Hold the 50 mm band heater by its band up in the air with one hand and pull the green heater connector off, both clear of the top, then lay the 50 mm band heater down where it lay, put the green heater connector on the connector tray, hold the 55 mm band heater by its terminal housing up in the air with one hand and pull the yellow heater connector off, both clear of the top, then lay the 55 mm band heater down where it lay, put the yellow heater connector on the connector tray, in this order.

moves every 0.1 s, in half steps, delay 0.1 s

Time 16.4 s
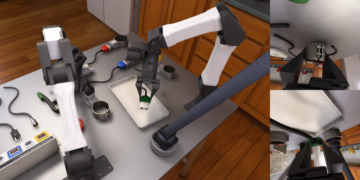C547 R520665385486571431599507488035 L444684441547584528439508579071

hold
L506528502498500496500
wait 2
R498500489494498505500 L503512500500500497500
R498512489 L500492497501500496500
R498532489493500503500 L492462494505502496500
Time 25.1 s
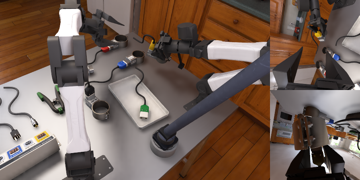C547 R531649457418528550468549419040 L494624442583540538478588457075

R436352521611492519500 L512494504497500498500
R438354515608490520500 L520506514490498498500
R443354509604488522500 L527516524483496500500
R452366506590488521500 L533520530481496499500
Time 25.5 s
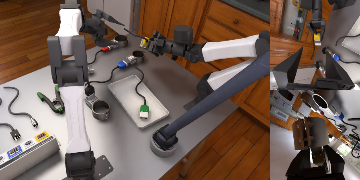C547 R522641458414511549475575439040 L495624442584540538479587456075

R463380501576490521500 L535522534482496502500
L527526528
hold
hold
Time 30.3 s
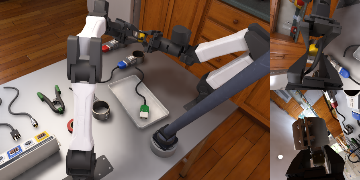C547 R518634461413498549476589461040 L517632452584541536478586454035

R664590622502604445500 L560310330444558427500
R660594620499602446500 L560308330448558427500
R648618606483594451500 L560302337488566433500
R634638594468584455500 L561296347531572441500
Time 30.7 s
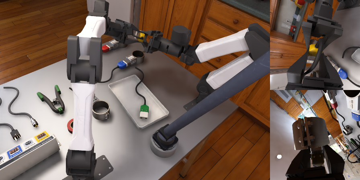C547 R518634461413499549477590463040 L517632451584543534479583448035

R632644590465582456500 L560294352543574442500
R633640593468584455500 L561296350538574441500
R647616608483592451500 L560302344501566435500
R660594620498600447500 L559308336457558429500
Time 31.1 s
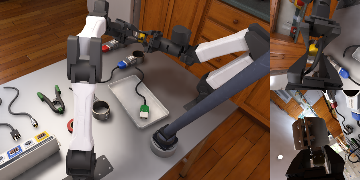C547 R518634461413499549476589460040 L517632451584541535478585453035

R664588622502602445500 L559312332446556428500
R660594620498600447500 L558310333451558427500
R646616605483592451500 L559304339491564435500
R634640591465584456500 L559298349533572442500
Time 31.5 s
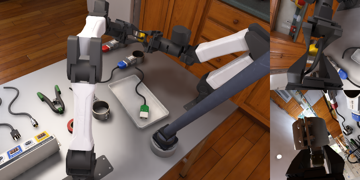C547 R519634461413498549477590463040 L517632451584542534480583448035

R631646589462582456500 L559296353545574443500
R631646589 L559296353546574444500
hold
hold
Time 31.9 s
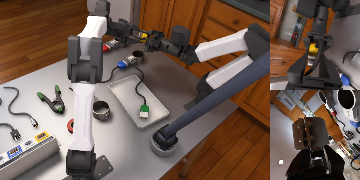C547 R529645470428514568477588458040 L523622441594527520483589458035

R479472488506488509500 L490524518495492507500
R451418480
hold
hold
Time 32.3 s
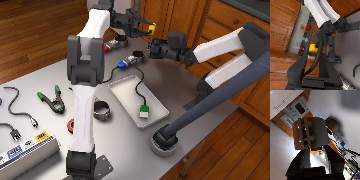C547 R531653470431524569483587453040 L524614438596522517485592465035

hold
hold
hold
hold
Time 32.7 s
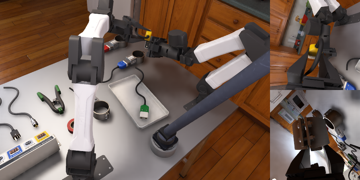C547 R528650468426519564482587453040 L522623443593530522481589458035

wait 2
R492448501507498515500 L487516494497496508500
R498462499495500514500 L481524485502494518500
R509476491479502517500 L473540469509492536500
R519490484459502517500 L464556453515492555500
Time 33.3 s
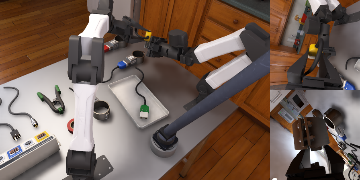C547 R528649468426519564481586453040 L522625443592532523480588458035

R525500478443504521500 L459562437521494571500
R530504475431506525500 L454562426528498583500
R529506469424508528500 L449568423530502589500
R528512463420508527500 L444580427527506594500
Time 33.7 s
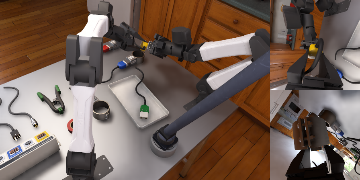C547 R533651466426528561473571435040 L517635436579555529457582463035

R529516459419508529500 L444592429523510596500
R527516458418510530500 L441598434519514599500
R527516458418512530500 L438596439516516599500
R523516460421512530500 L431588445516520599500
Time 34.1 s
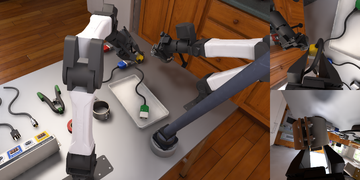C547 R539656463427541555462543418040 L512648427555577531428563471035

R518518467431512530500 L430578451519522599500
R512522472442510528500 L431568456520524597500
R505528479457506523500 L433562463520526594500
R499530484 L440554470519526589500
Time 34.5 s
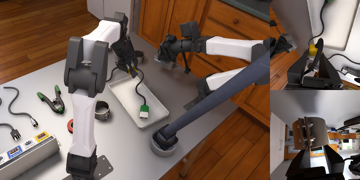C547 R543661460427549548454517413040 L506658421529590531409536480035

R494528488482500512500 L449540482518524576500
R491522491490498510500 L460526491516520560500
R490506498 L470510501
hold
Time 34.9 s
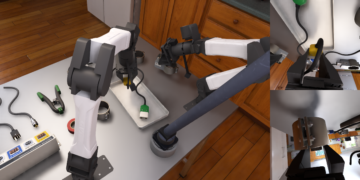C547 R544666457427553543452505412040 L501667416503595531401506491035

L485488511514506515500
hold
hold
L500482507
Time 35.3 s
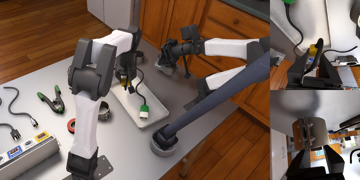C547 R544666457426552543452505412040 L499668417496594533400499493035

hold
R491488509
R489496509
R489510509
R491530506503500507500
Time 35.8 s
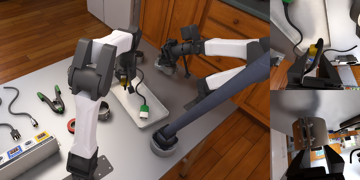C547 R544667457426552543452505412040 L499668417496594534400498493035

R492546504498500506500
R496544502497500505500
R495532504499502504528
hold
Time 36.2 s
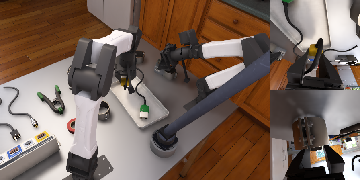C547 R544674457427554542452503412041 L499668417496594534400498493035

R495508504
hold
hold
hold
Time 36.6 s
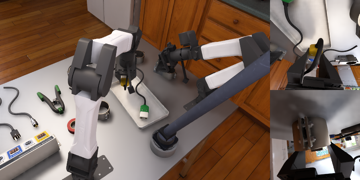C547 R543674457426552543452503413068 L499668417496594534400498493035

R498506499499500502500
R500508497
hold
R502506497 L504486505
R505498493498498499500 L504494508
R508486489497496498500 L505510511509502501500
R516468484498494496500 L505534511509500501500
R522446479 L505556511
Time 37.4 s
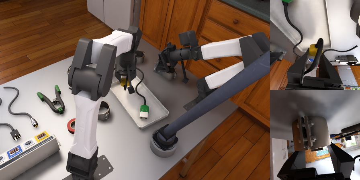C547 R544674458426552543452504413068 L499668417496594534400498493035

R525420478501492496500 L504574508506498502500
R525402481 L504582508503498502500
R520392485496492495500 L503578510
R516394487 L505570511502496501500
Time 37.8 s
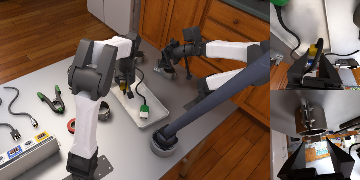C547 R546663457426550544452507412068 L499676416495594534400497493035

R510406490490494493500 L504556508
R504424491492494494500 L504540508502496501520
R504456488 L504526508
hold
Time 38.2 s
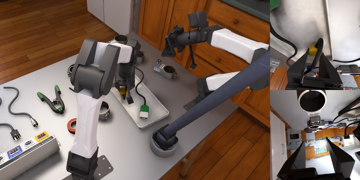C547 R547648458426550544453508412068 L499682417495594534400497492050

R505500486491496496500
hold
hold
hold
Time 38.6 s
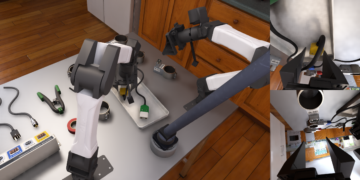C547 R548648457426554541454506411068 L499682418495593535400498491055

hold
L500506493
L499490487499498502500
L501458481500498503500
L501426474503498502500
L503394468
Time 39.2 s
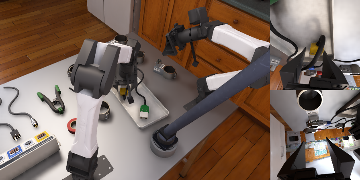C547 R548649457426554541454505411068 L499682417495594534400497491055

L504366466507498500500
L505354469
L503356468
L500370461499498502500
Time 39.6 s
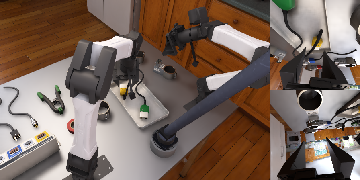C547 R548649457426554541454505411068 L500666414496592538400499491055

L499388460492498504500
L499406467
L500424476
L499448480
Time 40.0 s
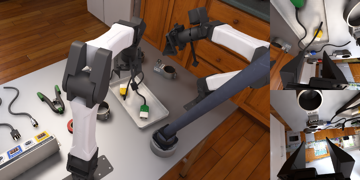C547 R548649457426554541454505411068 L500653412496592538400499491055

hold
L497488483
hold
hold
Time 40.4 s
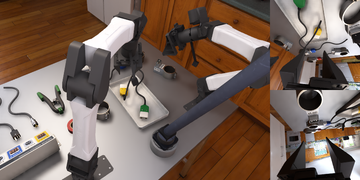C547 R548649457426554541454505411068 L499650410495593536400498491055

hold
L503496500
hold
hold
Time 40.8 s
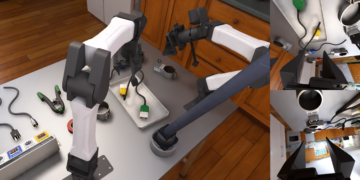C547 R548648457426554541454505411068 L499650410494594535400497491055

hold
hold
hold
hold
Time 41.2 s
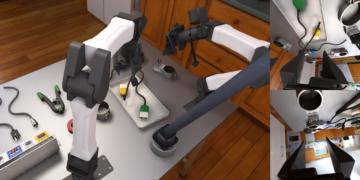C547 R548648457426554541454505411068 L499650410494594535400497491055

done
